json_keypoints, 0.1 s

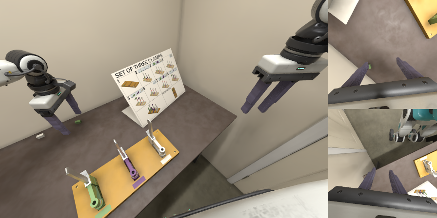R 339 -370 1068, 0 0 -100, 15 99 0, 50. L 542 309 940, 0 9 -100, -99 11 1, 105. Base. Camera 148 -18 1337, 68 -16 -72, -22 -97 0
{"right": {"points": [338.1, -370.4, 1188.2, 333.5, -404.5, 1068.1, 343.8, -335.5, 1068.4]}, "left": {"points": [541.2, 298.6, 1059.6, 479.5, 316.3, 940.4, 604.0, 302.7, 939.8]}, "base": [0.0, 0.0, 0.000]}

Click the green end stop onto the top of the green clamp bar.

{"right": {"points": [338.4, -370.5, 1188.0, 333.7, -404.7, 1067.9, 344.1, -335.7, 1068.1]}, "left": {"points": [572.9, 327.1, 1034.3, 510.0, 340.3, 915.1, 635.3, 341.9, 915.0]}, "base": [-0.3, 0.1, 0.000]}
